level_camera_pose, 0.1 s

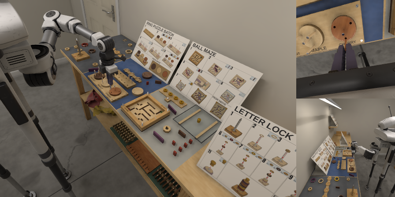R -186 596 810, 0 100 0, 62 0 -78, 5. Base. Camera 696, 3 66 75, 100 -4 0
R453649452500600500562500422005 B500500500

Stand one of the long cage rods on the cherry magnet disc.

R453651452500600500562500422000
